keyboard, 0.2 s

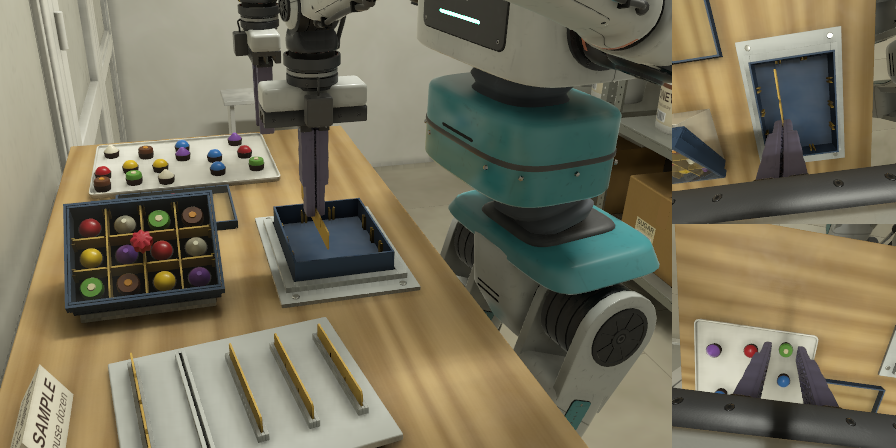R -126 387 1179, 0 100 0, 24 0 -97, 37. L -30 391 843, 0 100 -1, 97 0 24, 1. Base. Camera 475, 0 45 90, 100 0 0

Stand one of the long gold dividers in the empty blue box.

L> d2 f8 w12 x1
